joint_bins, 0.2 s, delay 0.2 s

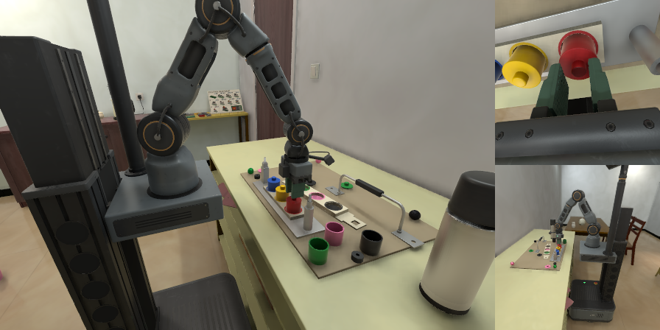R joints 17 26 126 0 28 -15, 404 -102 849, 0 0 -100, -3 -100 0, 26. Torso joints 486. Base. Camera 90 -632 1181, 28 89 -37, 95 -31 -4

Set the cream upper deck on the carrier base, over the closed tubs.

121 134 113 128 137 188 192 128 128 128 128
